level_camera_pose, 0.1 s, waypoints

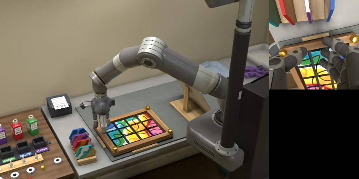R -168 1246 1677, 0 100 0, -19 0 98, 31, tips 0 -28 176, 30 26 178, 0 26 178, -30 25 178. Base. Camera 1363, 0 52 85, 100 1 0
R458812669500600500481500598031t500500500i500500500m500500500r500500500 B500500500

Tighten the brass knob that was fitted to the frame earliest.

R457812672500600500447500585032r500501499
